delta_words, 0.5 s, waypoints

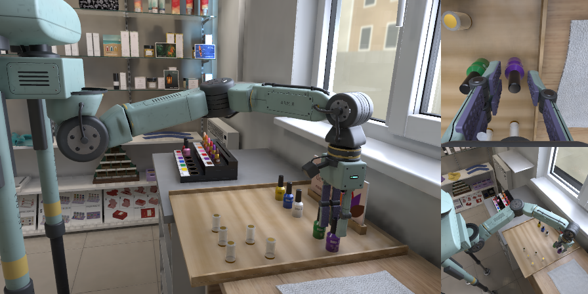R 254 330 632, 0 100 0, 22 0 -98, 35. Base. Camera 402, 1 25 97, 100 -2 0

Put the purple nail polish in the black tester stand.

R right 0 tipaway 0 close 25
